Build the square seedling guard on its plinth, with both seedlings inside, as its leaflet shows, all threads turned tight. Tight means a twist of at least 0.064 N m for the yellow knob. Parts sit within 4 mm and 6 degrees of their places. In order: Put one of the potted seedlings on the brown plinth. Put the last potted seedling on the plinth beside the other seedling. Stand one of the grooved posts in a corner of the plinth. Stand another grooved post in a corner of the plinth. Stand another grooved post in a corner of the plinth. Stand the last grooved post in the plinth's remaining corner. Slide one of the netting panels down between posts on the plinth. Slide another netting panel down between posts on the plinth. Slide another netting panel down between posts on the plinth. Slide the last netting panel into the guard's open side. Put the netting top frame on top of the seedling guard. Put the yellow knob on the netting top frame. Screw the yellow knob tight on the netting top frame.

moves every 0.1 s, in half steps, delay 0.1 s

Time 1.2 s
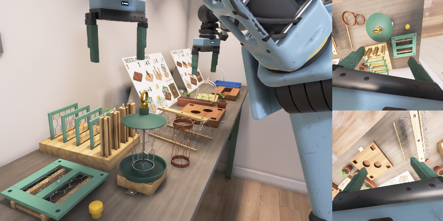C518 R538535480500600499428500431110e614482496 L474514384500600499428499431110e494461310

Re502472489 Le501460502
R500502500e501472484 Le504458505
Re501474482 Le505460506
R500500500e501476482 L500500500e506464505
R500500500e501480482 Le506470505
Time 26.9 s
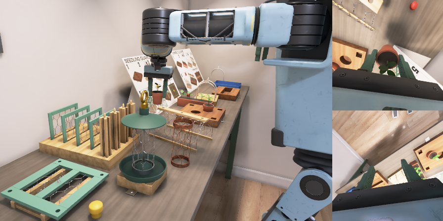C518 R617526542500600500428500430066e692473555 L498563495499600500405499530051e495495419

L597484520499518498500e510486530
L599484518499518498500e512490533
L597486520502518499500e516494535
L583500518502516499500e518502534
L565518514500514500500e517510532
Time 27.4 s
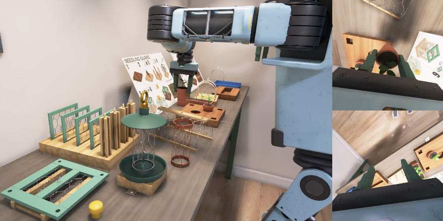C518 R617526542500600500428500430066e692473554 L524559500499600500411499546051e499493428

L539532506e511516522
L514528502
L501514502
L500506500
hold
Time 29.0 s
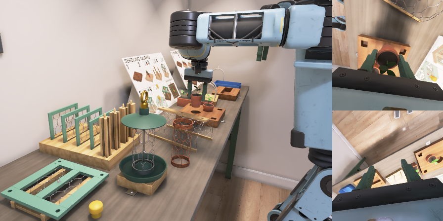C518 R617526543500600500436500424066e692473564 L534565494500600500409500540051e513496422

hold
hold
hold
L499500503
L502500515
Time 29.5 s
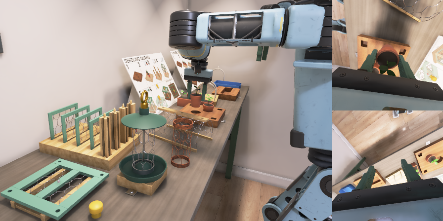C518 R618526543500600500436500424066e692473563 L535565495500600500409500540051e513496422

L508502533
L511504549
L511508561500498500500
L508520556
L508530540
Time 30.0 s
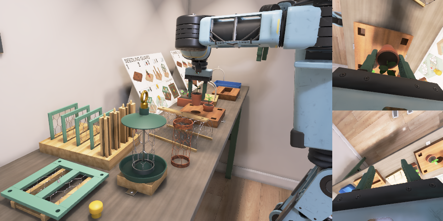C518 R618526543500600500436500424066e692473563 L537568508500600500408500540051e520499434

L503530520
L500524507501500502500
L500514500
hold
hold
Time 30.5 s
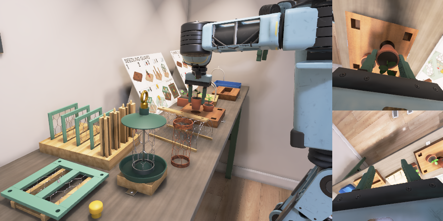C518 R618526543500600500436500424066e692473563 L538573510499600500408499540051e522502437

L499508498
L500516496
L500518496
L501516497
L502520499
L500524500e505506504
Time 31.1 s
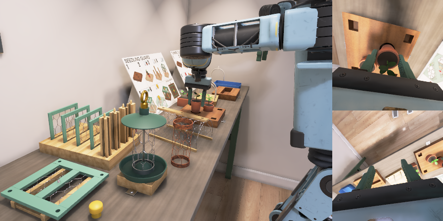C518 R618526543500600500436500424066e692473563 L538577509499600500408499540051e523505436

L500526500
L498524501
L500516500
hold
hold
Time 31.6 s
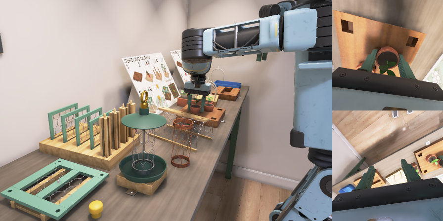C518 R618526543500600500436500424066e692473563 L537583510499600500408499540051e524507437

L500500500500500500515
hold
hold
hold
L500488500
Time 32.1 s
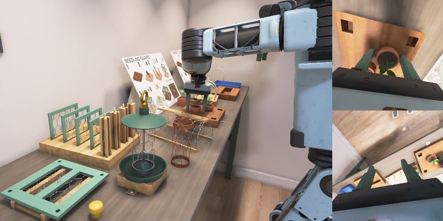C518 R618526543500600500436500424066e692473563 L537583510499600500408499540066e524507437

L500468500
L500442500
L500422500
L490416487500500500471e481450484
L469428465
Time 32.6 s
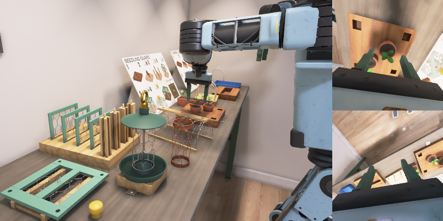C518 R618526543500600500436500424066e692473563 L537567509499600500408499540059e520498435

L450450444
L439470430499498498500
L434482423
L432484422500498500500e469484418
L433484424e474482418
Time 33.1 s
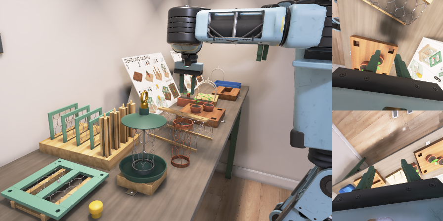C518 R618526543500600500436500424066e692473563 L520558490500600500408499538037e510493414

L434484423e479488419
L433488421497498499500e484492421
L432484422e490490422
L432486422500498500500e494492424
L433486424500498500500
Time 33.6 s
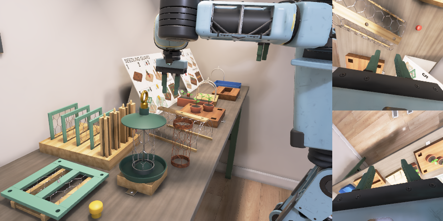C518 R618526543500600500436500424066e692473563 L502554468500600500407500537037e506490392

L433484424
L432484422
L432484422498498501500
L432484422e508492444
L437484426500498500500e509490450
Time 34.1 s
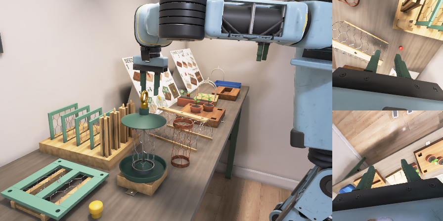C518 R618526543500600500436500424066e692473563 L484549447500600500407500536037e508489374

L442488432
L453490446
L468494463
L483496480
L493498492
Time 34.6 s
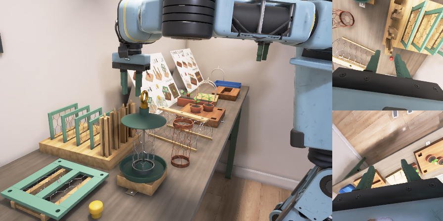C518 R618526543500600500436500424066e692473563 L473547434500600500407500536037e509488367

hold
hold
L500500500500498500500
L501500502
L501500509
L501500518
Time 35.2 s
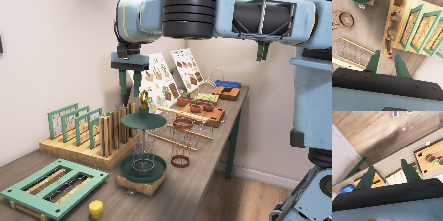C518 R618526543500600500436500424066e692473563 L473547434500600500406500535037e509488367

L501500513
hold
L500500500
hold
L500504500
L500518500
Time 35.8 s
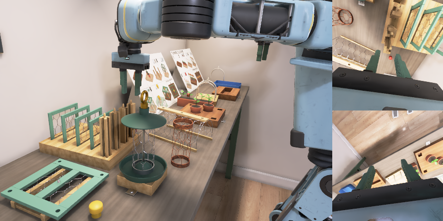C518 R618526543500600500436500424066e692473563 L473547437500600500406500535037e509489369

L500534500
L500542500498502501500
L500542500
L500542500
L500540500e499508503
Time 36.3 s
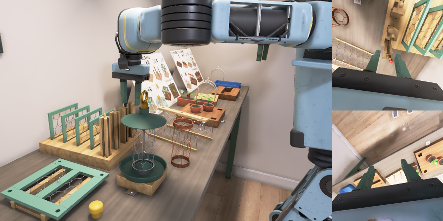C518 R618526543500600500436500424066e692473563 L473557437500600499406500535037e509493370

L500534500
L500526500
L500516500
L500504500
hold
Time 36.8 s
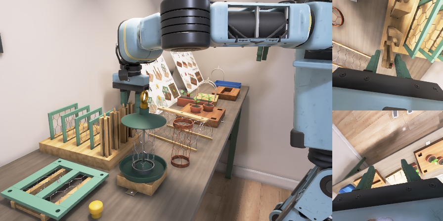C518 R618526543500600500436500424066e692473563 L473563437500600499406500535037e508494370

L500500500500500500463
hold
L500500500
hold
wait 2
L500476500
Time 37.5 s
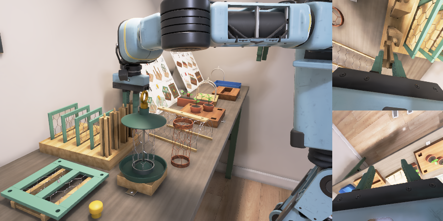C518 R618526543500600500436500424066e692473563 L473563437500600499406500535021e508494370

L500450500
L500424500
L501408502
L506398506500504500500e502460499
L516398511500510500500e503458501
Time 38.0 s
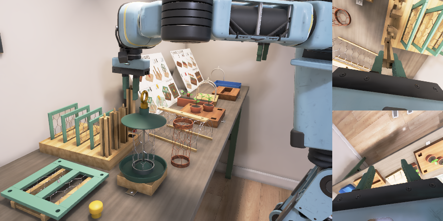C518 R618526543500600500436500424066e692473563 L473545437499600500407499536021e509487369

L535412523500520500500
L551434534499528498500
L563466542499534498500
L566488544500536500500
L566502544500538500500
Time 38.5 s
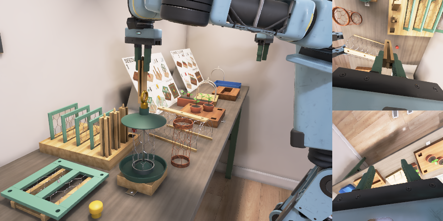C518 R618526543500600500436500424066e692473563 L485528445499600500418500557021e508481373

L566504544502538499500e497494525
L566504544501538497500e497492530
L566504544499538498500e496494535
L568506543500536500500
L568506543500536500500
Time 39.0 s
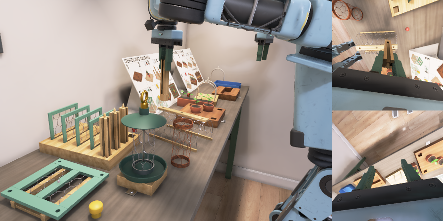C518 R618526543500600500436500424066e692473564 L504529457500600499444500583021e507480382

L566502544502538499500
L566504544502538499500
L566506544500538500500e501494551
L566506544499538498500e504492556
L566504544499536498500
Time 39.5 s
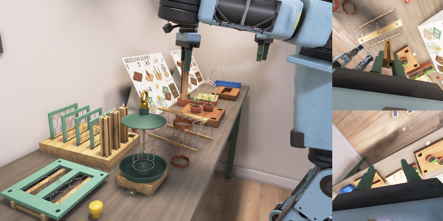C518 R618526543500600500436500424066e692473564 L522530469499600500476500597021e507479395

L568504543500536500500
L568506543500538500500
L566504544502538499500
L566506544502536499500
L565516542500536500500e519502561
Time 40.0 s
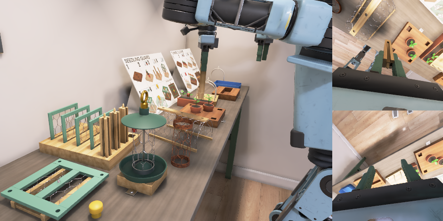C518 R618526543500600500436500424066e692473563 L540531481500600500512500599021e510480412

L563538542500536500500e520512560
L557562536500532500500e519528554
L538578524502520499500e511540538
L519580512502510499500
L508562505
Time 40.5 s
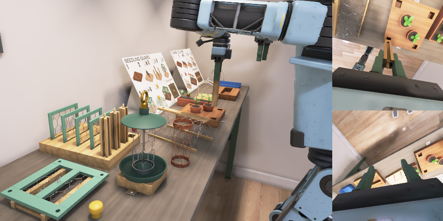C518 R618526543500600500436500424066e692473564 L554546490500600500538500593021e514488425

L503540501500502500500
L502520499
L500508500
hold
hold
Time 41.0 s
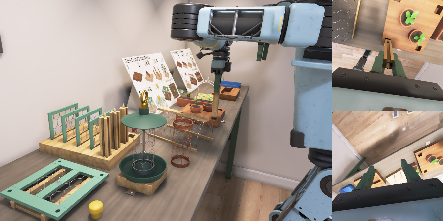C518 R618526543500600500436500424066e692473564 L555554490500600500539500592021e515491425

L501506497503500501500
L500512496
L500516496
L500516500501500502500
L500520500
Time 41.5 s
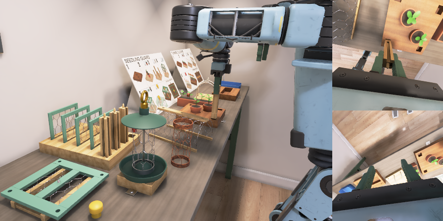C518 R618526543500600500436500424066e692473564 L555557490499600501539499592021e514493425

L500524500
L498526501
L500522500
L500514500
hold
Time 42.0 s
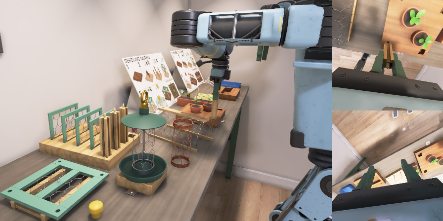C518 R618526543500600500436500424066e692473564 L555563490499600501539499592021e515496425

hold
L500502500500500500514
hold
hold
hold
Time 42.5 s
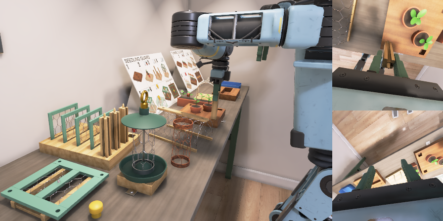C518 R618526543500600500436500424066e692473564 L555563490499600501539499592035e515496425

L500486500
L500464500
L497440499500498500500
L493418497e497450490
L474424488500488500500e489452474
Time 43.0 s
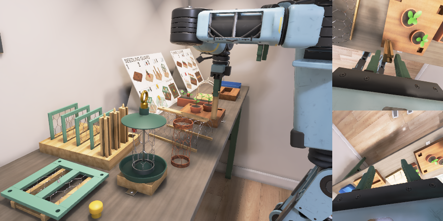C518 R618526543500600500436500424066e692473563 L554551489499600501538499592035e514490424

L438452472500474500500e479472447
L415484460499466498500e475494431
L406494457499464498500e476498426
L407502456499462498500e480502428
L409502457500462500500e485502432
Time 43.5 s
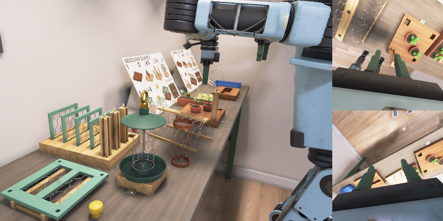C518 R618526543500600500436500424066e692473564 L535545480500600501512499599035e508486406

L409500457500462500500e491502435
L412502455500464500500e493502439
L417504452500464500500
L422506449498462501500
L427500449498462501500
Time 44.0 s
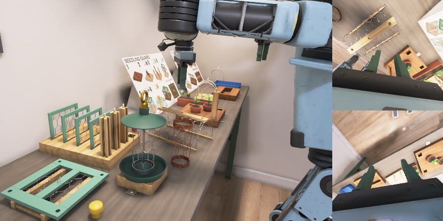C518 R618526543500600500436500424066e692473564 L512545468500600501477499597035e506487389

L431500448500464500500
L435502446500462500500
L436502445500462500500e505496455
L438502444498464501500
L441500442498464501500
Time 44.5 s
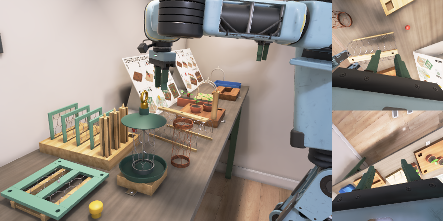C518 R618526543500600500436500424066e692473563 L493546453500600501444499583035e507487376

L445504440500462500500
L443502441500462500500
L446502442500464500500
L449502440500462500500
L453502442498464501500
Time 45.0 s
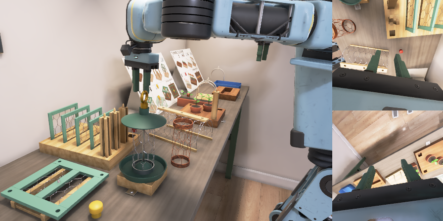C518 R618526543500600500436500424066e692473563 L478546437500600501419499558035e510489366

L456502447498468501500e507494477
L464500456500474500500
L477500470500482500500
L487502482500490500500
L496500493500496500500
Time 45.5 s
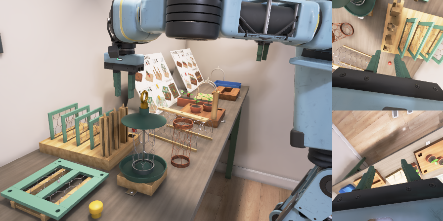C518 R618526543500600500436500424066e692473563 L469547425500600500407500536035e511489361

hold
hold
hold
L501518502
L499538503
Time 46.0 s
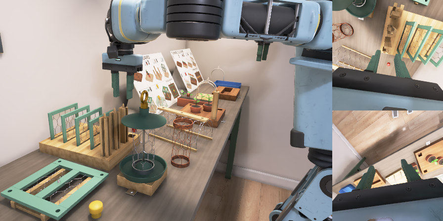C518 R618526543500600500436500424066e692473563 L468548425500600500406500535035e511489361

L498546501
L500542500498500501500
L500540500
L500540500
L500536500
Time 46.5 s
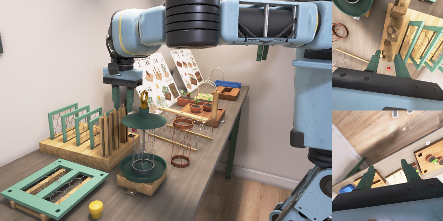C518 R618526543500600500436500424066e692473563 L468560425500600499406500535035e511493362

L500528500
L502514499
L500504500
L500500500
L500500500500500500464
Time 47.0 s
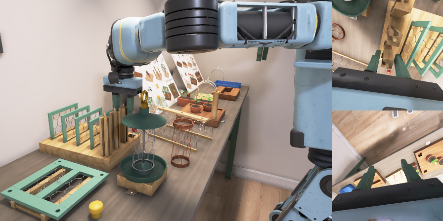C518 R618526543500600500436500424066e692473563 L468563425500600500406500535035e511494363

hold
hold
hold
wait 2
L500476500
L500450500
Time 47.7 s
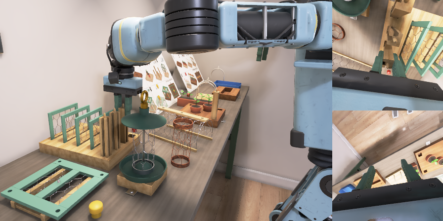C518 R618526543500600500436500424066e692473563 L468562425499600500406500535021e511494362

L500424500e501470495
L501408502
L506398510
L515400521
L529414543
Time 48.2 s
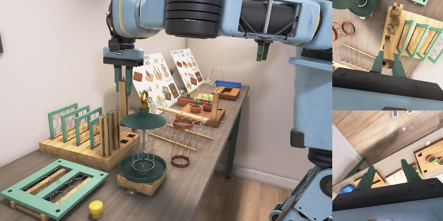C518 R618526543500600500436500424066e692473563 L470537427499600500406499535021e511486362

L542436566
L553466580500502500500e488480549
L560488587e488482554
L561502589e490490560
L562506591502502499500e491494566
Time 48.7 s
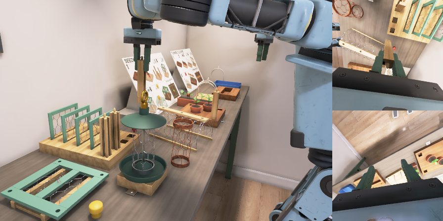C518 R618526543500600500435500424066e692473564 L484528448499600499407499536021e508481376

L561506592e494496571
L561510589e496498575
L561508589e500496577
L561508589499502498500e503498582
L561506589e510498585
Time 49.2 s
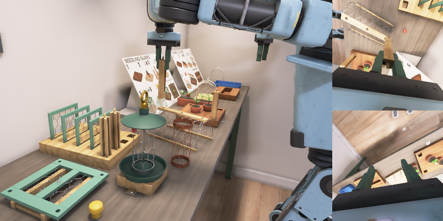C518 R618526543500600500436500424066e692473564 L501530473500600499407500537021e507480397

L561506589e514500585
L559510590503502501500e520500584
L560522587
L553538580
L545562566
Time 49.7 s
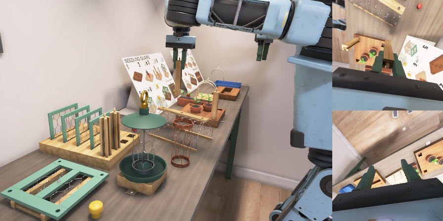C518 R618526543500600500436500424066e692473563 L517536497500600500408500538021e513482421

L530576545
L516578523e510536524
L507564508e503526510
L503542501
L500520500
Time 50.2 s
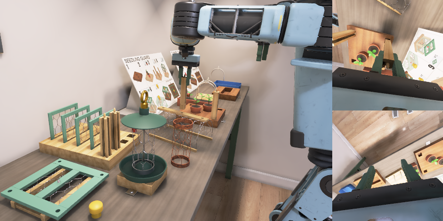C518 R618526543500600500436500424066e692473564 L522553504500600500408500538021e516491428

hold
hold
hold
L502508499500502500500
L503516501
L503518501498502501500
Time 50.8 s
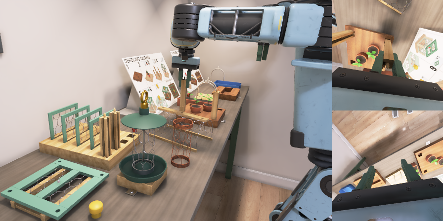C518 R618526543500600500436500424066e692473564 L522555504500600500408500539021e516492428

L501514502
L500518500
L499524498
L499526498
L500524500
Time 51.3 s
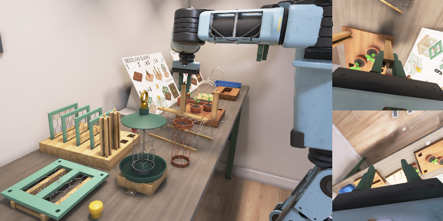C518 R618526543500600500436500424066e692473564 L522561504499600500408499540021e516495428

L500514500
hold
hold
L499502498500500500514
hold
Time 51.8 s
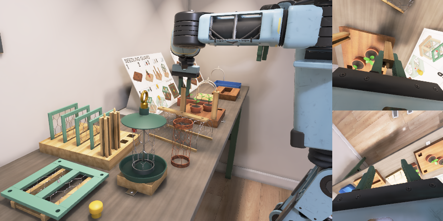C518 R618526543500600500436500424066e692473563 L522563504499600500408500540025e516496428

L500502500
hold
L500486500
L500466500
L497440499
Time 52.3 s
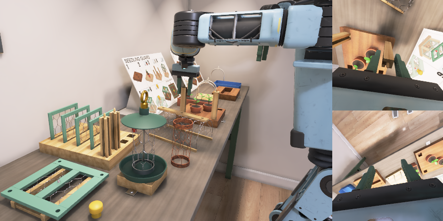C518 R618526543500600500436500424066e692473564 L522558504499600500408499540035e516495428

L495420496e496454493
L485424476e489454474
L466452444e475472443
L447482420499498498500e467490419
L441498410e469500411
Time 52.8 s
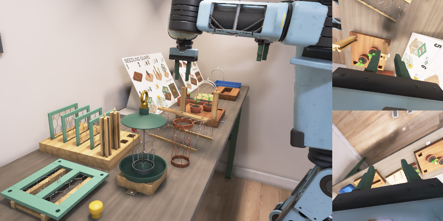C518 R618526543500600500436500424066e692473564 L515545493499600499408500539035e511486417

L442500411e476500410
L443502410500498500500e481500411
L443504410e487502412
L442502411e493502415
L441502410e497504418
